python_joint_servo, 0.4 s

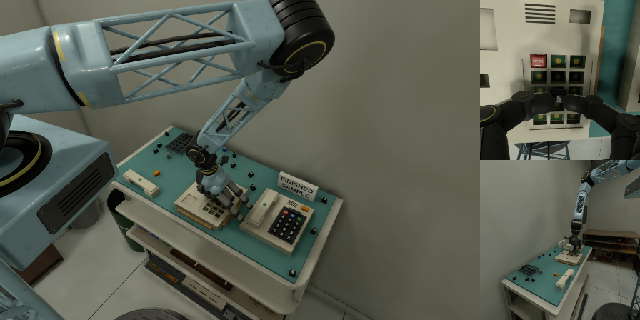R joints 47 82 30 117 49 -41 12, 520 -150 59, 11 -12 -99, -20 -98 10, 10, tips 0 -19 158, 30 116 164, 0 14 160, -30 116 164. Torso joints 904. Base. Camera -98 -452 896, 69 25 -68, 37 -93 3
arm.servo_j([0.819, 1.433, 0.519, 2.050, 0.860, -0.710, 0.206])
arm.gripper.move(0.010)
arm.move_thumb(0.000, -0.019, 0.158)
arm.move_index(0.030, 0.116, 0.164)
arm.move_middle(0.000, 0.014, 0.160)
arm.move_ring(-0.030, 0.116, 0.164)
torso.move(0.904)
base.move(0.000, 0.000, 0.000)

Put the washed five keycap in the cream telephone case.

arm.servo_j([0.824, 1.440, 0.514, 2.040, 0.852, -0.689, 0.194])
arm.gripper.move(0.008)
arm.move_thumb(0.000, -0.018, 0.157)
arm.move_middle(0.000, 0.012, 0.160)
base.move(0.000, 0.000, -0.001)
